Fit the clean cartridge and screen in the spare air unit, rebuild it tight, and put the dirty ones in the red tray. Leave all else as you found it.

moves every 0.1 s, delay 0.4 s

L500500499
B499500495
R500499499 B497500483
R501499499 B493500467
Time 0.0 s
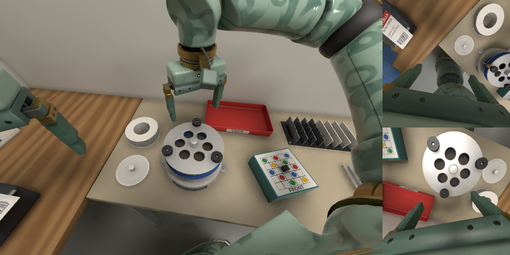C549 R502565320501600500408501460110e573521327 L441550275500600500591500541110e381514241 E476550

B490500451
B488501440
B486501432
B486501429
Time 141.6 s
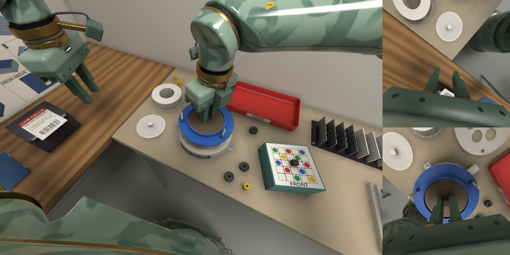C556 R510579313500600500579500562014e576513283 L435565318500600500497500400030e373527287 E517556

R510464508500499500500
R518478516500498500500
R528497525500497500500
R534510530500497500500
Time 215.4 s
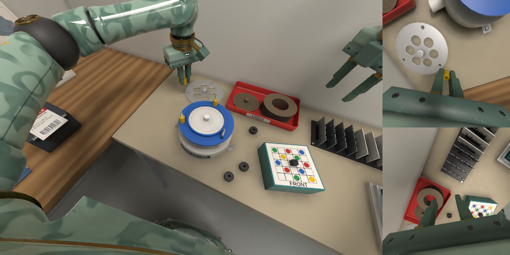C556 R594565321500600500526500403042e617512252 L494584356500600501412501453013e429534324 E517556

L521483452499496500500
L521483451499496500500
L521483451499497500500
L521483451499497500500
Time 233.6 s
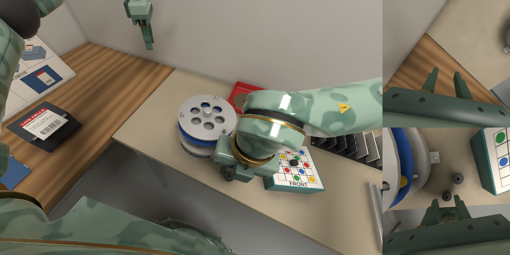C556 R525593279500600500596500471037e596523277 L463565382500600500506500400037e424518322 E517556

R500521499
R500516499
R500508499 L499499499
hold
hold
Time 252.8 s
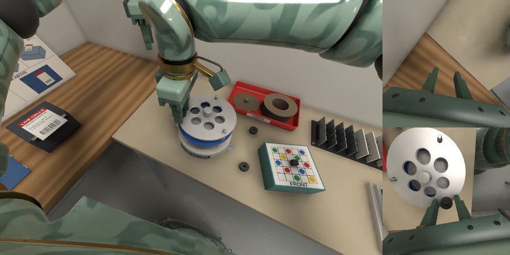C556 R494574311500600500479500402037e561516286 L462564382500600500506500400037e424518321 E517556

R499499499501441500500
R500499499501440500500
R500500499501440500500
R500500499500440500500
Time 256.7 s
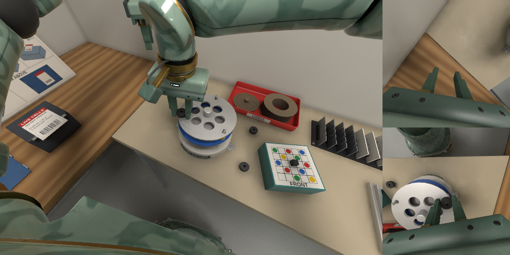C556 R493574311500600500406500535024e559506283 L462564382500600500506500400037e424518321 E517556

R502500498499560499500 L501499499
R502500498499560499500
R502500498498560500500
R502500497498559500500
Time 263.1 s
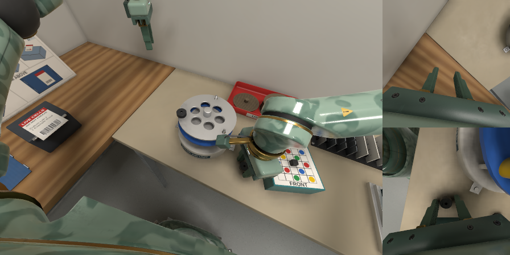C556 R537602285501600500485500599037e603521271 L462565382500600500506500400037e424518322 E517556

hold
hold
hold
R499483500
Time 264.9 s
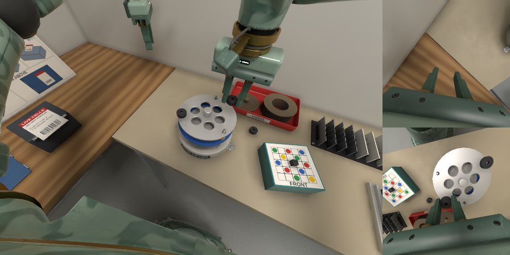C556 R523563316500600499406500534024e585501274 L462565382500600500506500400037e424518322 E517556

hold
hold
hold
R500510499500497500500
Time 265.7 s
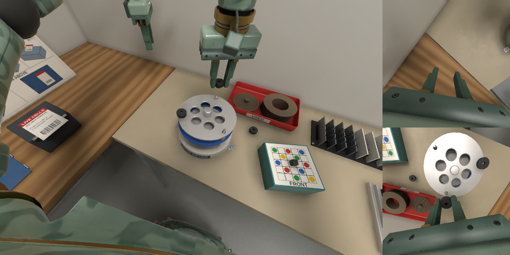C556 R518563328500600500400500493024e572503280 L462565382500600500506500400037e424518322 E517556

R500508500
R501505500
hold
hold
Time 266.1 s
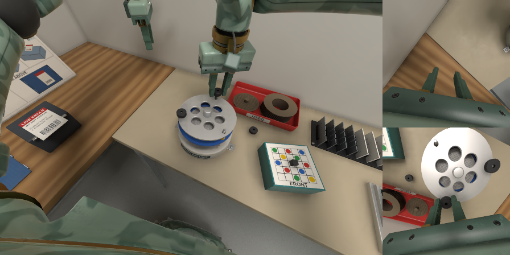C556 R518571327500600500401500487024e573506281 L462565382500600500506500400037e424518321 E517556

hold
R500500499500524500500
R500501499499548500500
R501500499499559500500
R501500500499560500500
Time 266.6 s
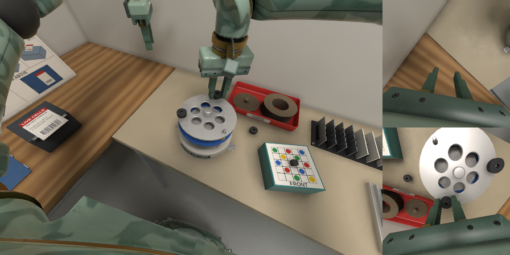C556 R518573328500600500401500487024e574508282 L462565382500600500506500400037e424518322 E517556

R501500500499559500500
R501500500500560500500
R502500500500560500500
R502500499499560500500
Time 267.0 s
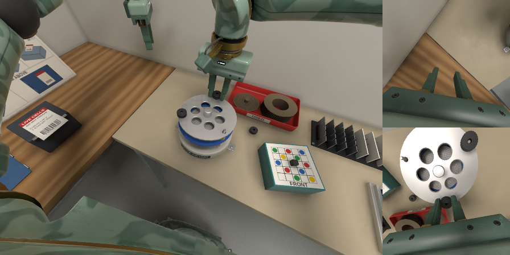C556 R518573328500600500414500552024e574508282 L462565382500600500506500400037e424518322 E517556

R502500499499560500500
R502500499499560500500
R502500499499560500500
R502500499499560500500
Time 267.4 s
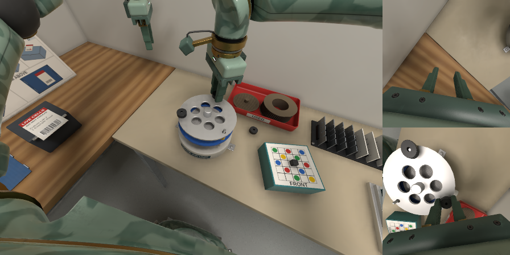C556 R518573328500600500484499599024e574509282 L462565382500600500506500400037e424518322 E517556

R502500499499560500500
R502500499498560500500
R502500498498560500500
R502500498499560500500
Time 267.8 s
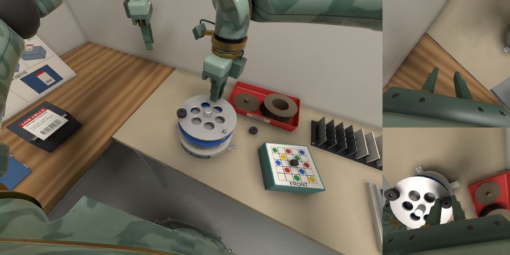C556 R518573328500600501566500575023e574510282 L462565382500600500506500400037e424518322 E517556

R502500498499559501500
R501500498499559501500
R501500498499560501500
R501500498499559501500
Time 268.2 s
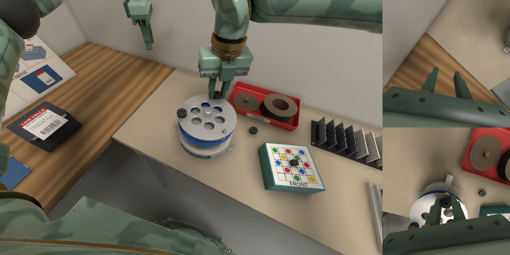C556 R518574328501600501600500497023e575511283 L462565382500600500506500400037e424518321 E517556

R501500498499560501500
R501500498499561501500
R501500498499561501500
R501500498499560501500
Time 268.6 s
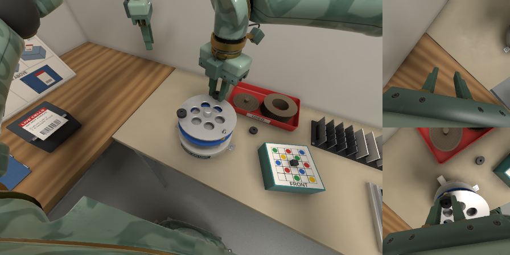C556 R518574328501600501570500429023e575512283 L462565382500600500506500400037e424518321 E517556

R501500499499560501500
R501500499499551501514
R501500499499511500500
R501500499500467500500
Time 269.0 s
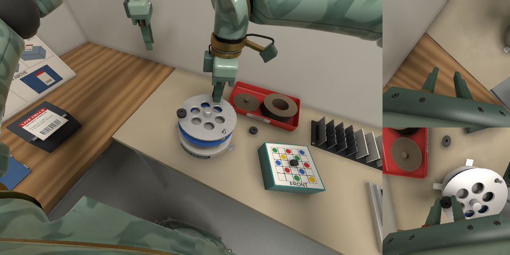C556 R518574328501600501479501402023e575514283 L462565382500600500506500400037e424518321 E517556

R500499499500445500500
R500499499500440500500
R499499499500440500500
R500499499501440500500
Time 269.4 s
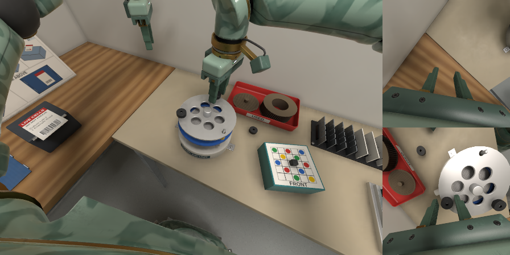C556 R518574328501600500442500418037e575515284 L462565382500600500506500400037e424518321 E517556

R500499499501441501500
R500499500501441500500
R500499499501441500500
R499499499501441500500
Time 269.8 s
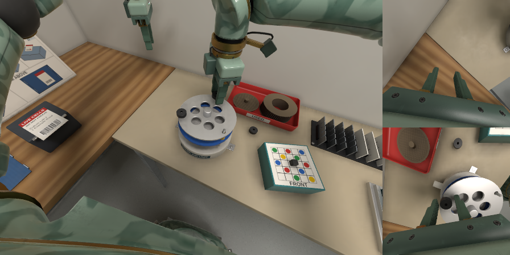C556 R518574328501600500515500401037e575513283 L462565382500600500506500400037e424518322 E517556

R500499499501441500500
R500499499500441500500
R500499500500441500500
R500500500501441500500
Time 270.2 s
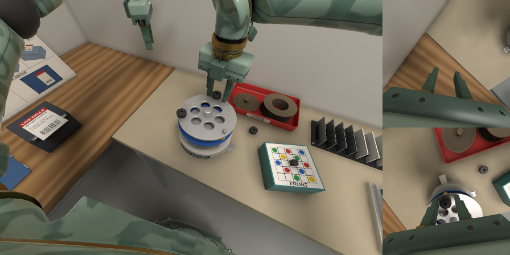C556 R518574328500600500585500448037e575511283 L462565382500600500506500400037e424518322 E517556

R500500499501441500500
R500499499501440500500
R500499500501440500500
R500499500501441500500
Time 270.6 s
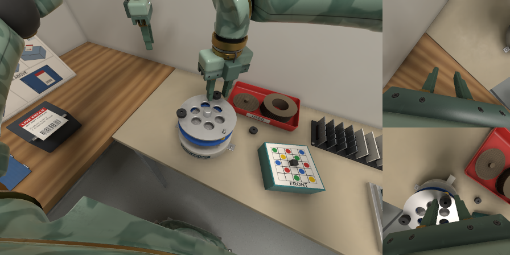C556 R518574328500600500591500542037e574510282 L462565382500600500506500400037e424518322 E517556

R500499499501441500500
R500499499500441500500
R500499499500440500500
R500499499501440500500
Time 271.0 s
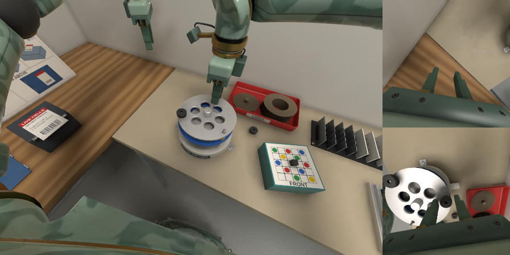C556 R518574328500600500525500597037e574509282 L462565382500600500506500400037e424518322 E517556

R500499499501440500500
R500499499501441500500
R499500500501441500500
R500500500500448499472
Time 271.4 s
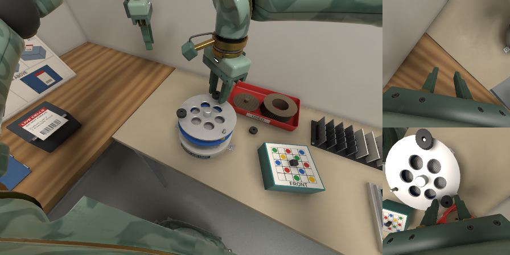C556 R518573328500600500452500588037e574508282 L462565382500600500506500400037e424518322 E517556

R500499499500490499500
R500499499500534500500
R500499499500555500500
R500500499499559500500
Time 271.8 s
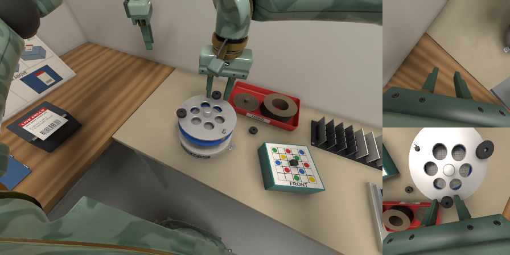C556 R518574328500600500400500508037e574508282 L462565382500600500506500400037e424518322 E517556

R500500499499560500500
R501500499500559500500
R501500499499559500500
R502500499499560500500
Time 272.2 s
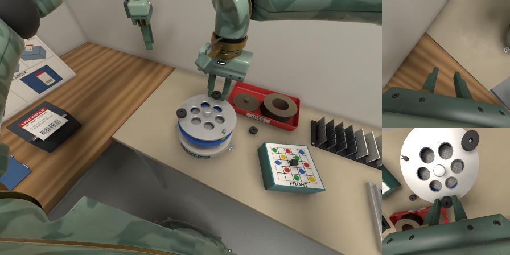C556 R518573328500600500414500552025e573508282 L462565382500600500506500400037e424518321 E517556

R502500499499560500500
R502500499499560500500
R502500499499559500500
R502500499499559500500
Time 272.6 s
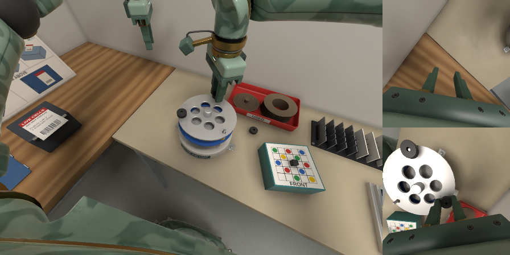C556 R518573328500600500484500599024e574508282 L462565382500600500506500400037e424518321 E517556

R502500498499559500500
R502500498499560500500
R502500498498560501500
R501500498498559501500
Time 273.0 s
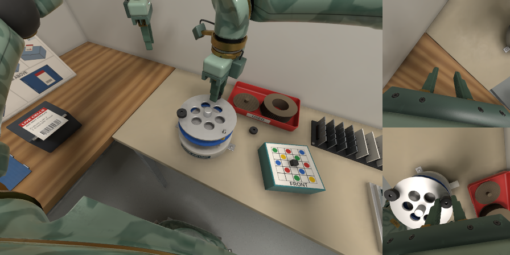C556 R518573328500600501566499575024e574509282 L462565382500600500506500400037e424518322 E517556

R501500498499559501500
R501500498499560500500
R501500498499560501500
R501500498499559501500
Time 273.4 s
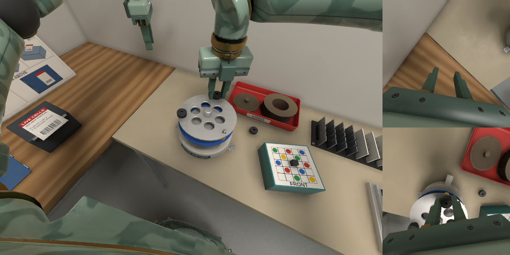C556 R518574328500600501600500497024e574510282 L462565382500600500506500400037e424518321 E517556

R501500498499559501500
R501500499499559500500
R501500499499559500500
R501500499499559500500
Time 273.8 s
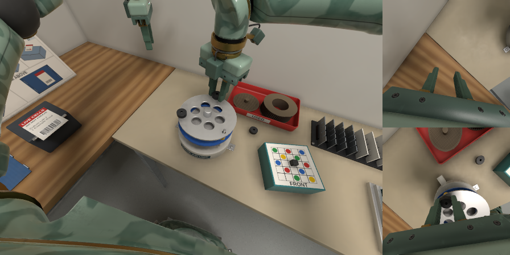C556 R518574328500600501562500421024e575511283 L462565382500600500506500400037e424518321 E517556

R501500499499560501500e503509502
R501500499499556501500
R501500499499535501500
R501500499499513500500
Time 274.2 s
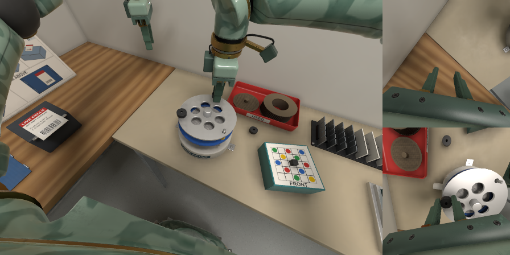C556 R518574328500600501479501402024e575513283 L462565382500600500506500400037e424518322 E517556

R501500499499502500500
hold
R501500499499496500513
R501500499499475500500
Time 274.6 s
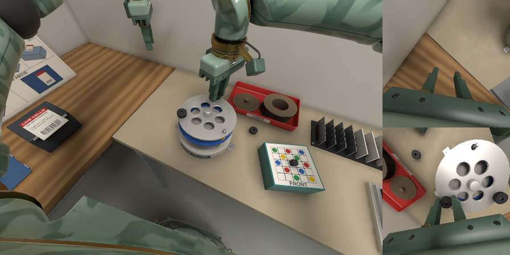C556 R518574328500600501426501433024e576516284 L462565382500600500506500400037e424518322 E517556

R501500499500453500500
R500499499500442500500
R500499499500441500500
R500499499500441500500
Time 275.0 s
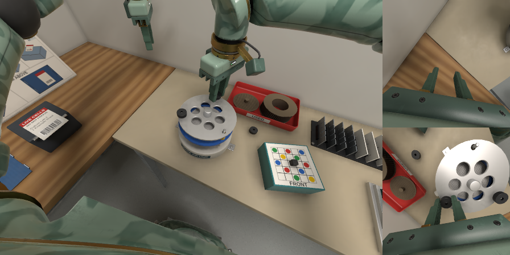C556 R518574328500600501428501430037e576516284 L462565382500600500506500400037e424518322 E517556

R500500499501440500500
R500499500501440500500
R500499499501441500500
R499499499501440500500
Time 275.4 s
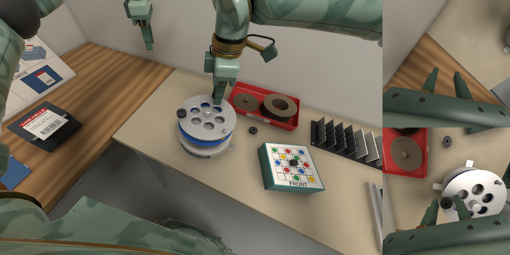C556 R519574328500600500503500400037e575514283 L462565382500600500506500400037e424518322 E517556

R500500500501441500500
R500499500501440500500
R500499499501440500500
R500499499501440500500
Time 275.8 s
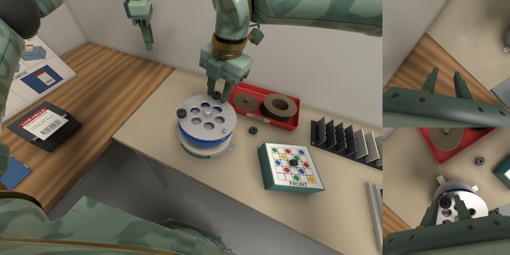C556 R519574328500600500579500439037e575512283 L462565382500600500506500400037e424518322 E517556

R500500499500440500500
R500500499500441500500
R500499500501441500500
R500499500501440500500
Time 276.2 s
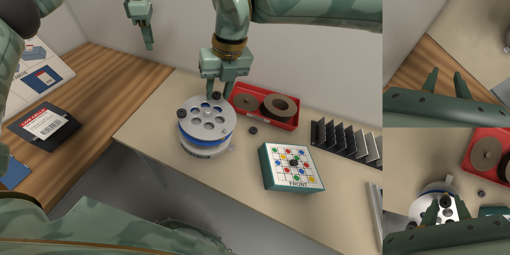C556 R518574328500600500599500511037e575510282 L462565382500600500506500400037e424518322 E517556

R500499499501441500500
R500499499501441500500
R500499499501441500500
R500499499500441500500
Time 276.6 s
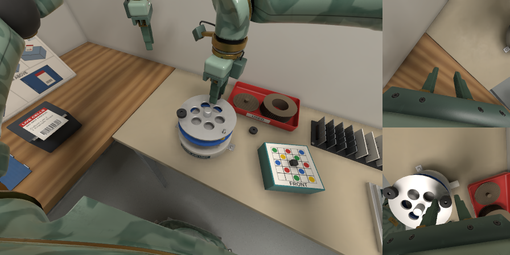C556 R519574328500600500555500583037e574509282 L462565382500600500506500400037e424518322 E517556

R500500499500440500500
R500500500501440500500
R500499500501440500500
R500499499501440500500
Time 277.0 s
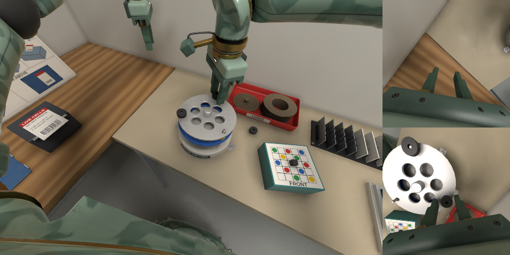C556 R518574328500600500462500592037e574508282 L462565382500600500506500400037e424518322 E517556

R499500499501449500472
R500500499500489499500
R500499499499533499500
R501499500499556500500
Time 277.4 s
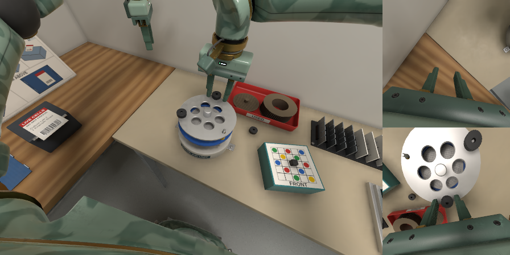C556 R519574328500600500404500529037e574508282 L462565382500600500506500400037e424518322 E517556

R501499500500560500500
R502499500500561500500
R502499500499561500500
R502499499499562500500
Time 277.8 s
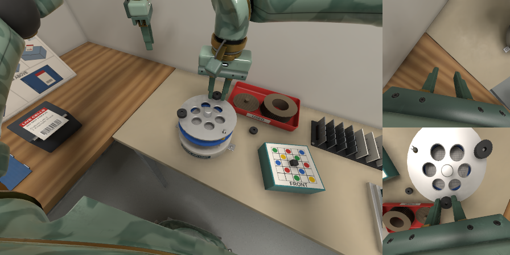C556 R518574328500600500405500530024e573508282 L462565382500600500506500400037e424518322 E517556

R502499499499562500500
R502499499499561500500
R502499499499561500500
R502499499499560500500
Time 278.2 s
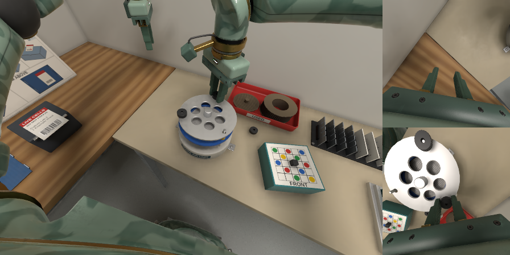C556 R518574328500600500462500593024e574508282 L462565382500600500506500400037e424518322 E517556

R502499498499561500500
R502499498498561500500
R502499498498561501500
R502499498499561501500
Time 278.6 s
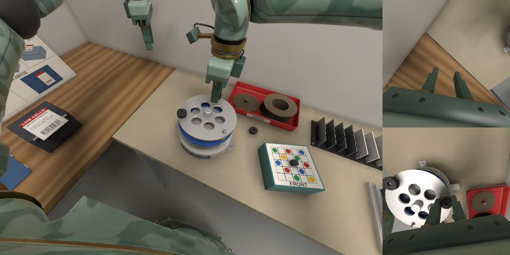C556 R518574328500600501547499588024e574509282 L462565382500600500506500400037e424518322 E517556

R502499498499561501500
R502499498498561501500
R501499498498561501500
R501499498499562501500
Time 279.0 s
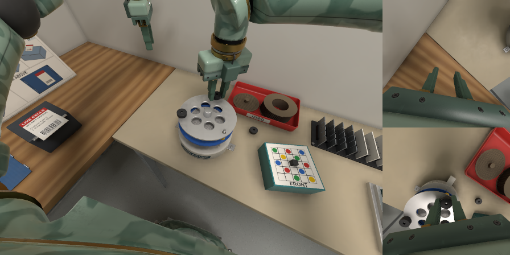C556 R518574328500600501598500520024e574510282 L462565382500600500506500400037e424518321 E517556

R501499498499561500500
R501499498499560500500
R501499498499561501500
R501499498499561501500
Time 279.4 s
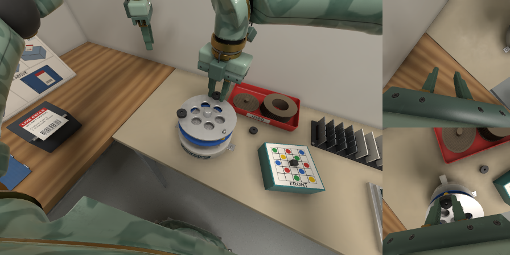C556 R518574328500600500578500437024e574511283 L462565382500600500506500400037e424518321 E517556

R501499499499561500500e502508502
R501499499499560500500
R501499499499553500512
R501499499499512500500
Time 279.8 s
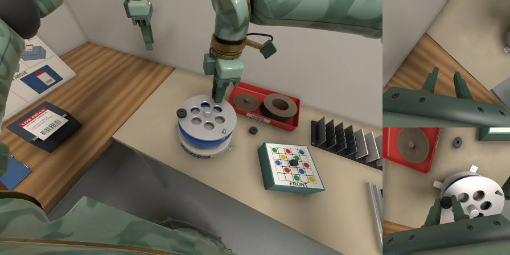C556 R518574328500600501502501400024e575512283 L462565382500600500506500400037e424518321 E517556

R501499499499468500500
R500500499500445500500
R499500499500441500500
R499499499500441500500
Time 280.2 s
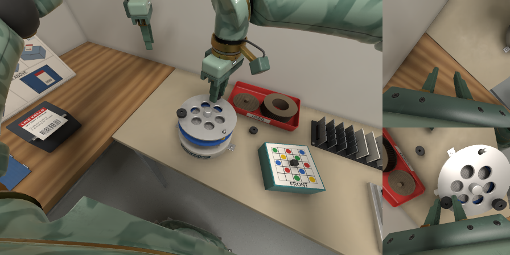C556 R518574328501600501433501426036e576515284 L462565382500600500506500400037e424518321 E517556

R499499499501440500500
R500499500501440500500
R501500499501440500500
R500500499501440500500
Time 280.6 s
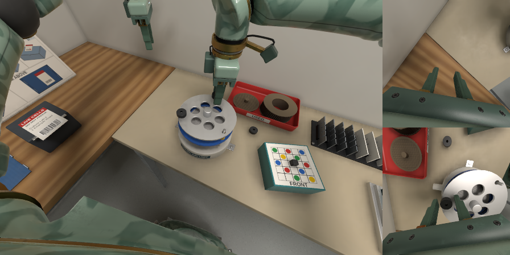C556 R518574328500600500503500400036e575513283 L462565382500600500506500400037e424518321 E517556

R500499499501441500500
R499499500500442500500
R500499500500441500500
R500499499501441500500
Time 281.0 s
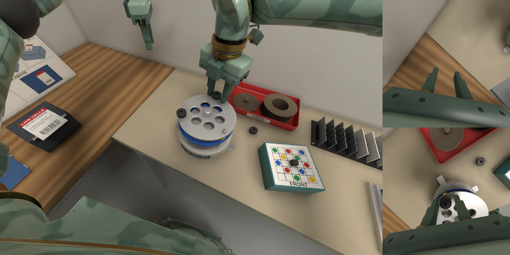C556 R519574328500600500580500440036e575512283 L462565382500600500506500400037e424518321 E517556

R500499499501441500500
R500499499501441500500
R500499500501440500500
R500500500501440500500
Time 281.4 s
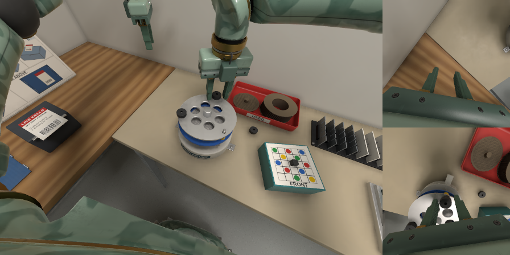C556 R518574328500600500598500522036e574510282 L462565382500600500506500400037e424518321 E517556

R500500499500440500500
R500499499500441500500
R500499499501440500500
R500499499501441500500
